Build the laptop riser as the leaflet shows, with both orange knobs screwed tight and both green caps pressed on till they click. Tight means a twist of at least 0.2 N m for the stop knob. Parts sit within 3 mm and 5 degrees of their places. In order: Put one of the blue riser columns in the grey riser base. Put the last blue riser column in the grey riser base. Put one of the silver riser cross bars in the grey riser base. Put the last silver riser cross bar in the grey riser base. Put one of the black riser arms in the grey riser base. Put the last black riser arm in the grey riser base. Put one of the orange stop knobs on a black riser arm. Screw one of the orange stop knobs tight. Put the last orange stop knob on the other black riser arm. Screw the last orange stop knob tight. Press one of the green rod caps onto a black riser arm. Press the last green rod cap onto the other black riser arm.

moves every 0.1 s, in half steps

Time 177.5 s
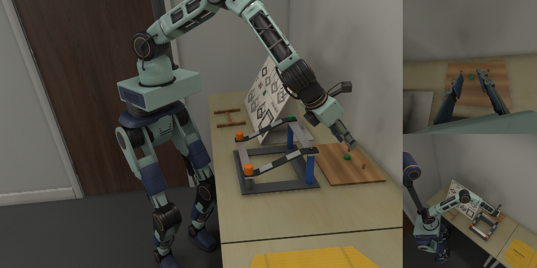C527 R594620450557581514523501403040e515511500

R502510501
hold
hold
R509516503500502500495
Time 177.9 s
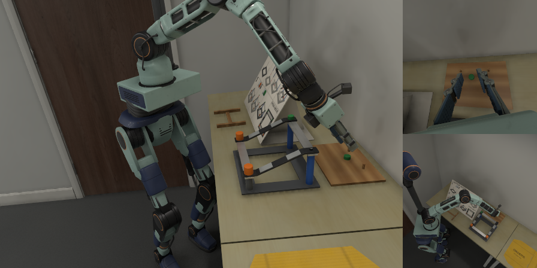C527 R594621450557581514523500403040e516512500

R517532507502502499493
R515538508
R507534502
R502530499
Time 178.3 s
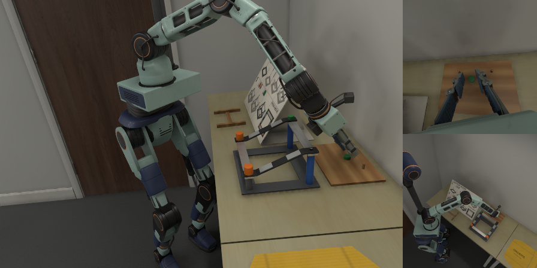C527 R597628451557581514523501403033e518517498

R500526500
R501516502
R500506500
R500500500
R500500500500500500466
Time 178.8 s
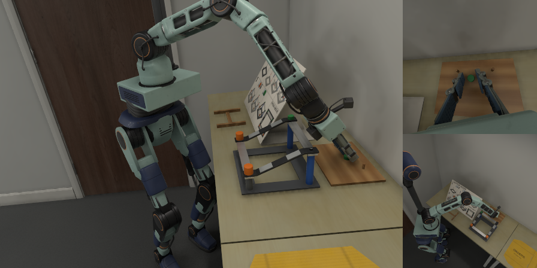C527 R597631451557581514523501403033e518520497

hold
hold
hold
hold
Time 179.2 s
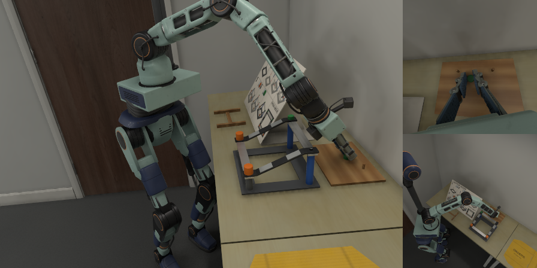C527 R597631451557581514523501403019e518520498

hold
hold
hold
R500478500
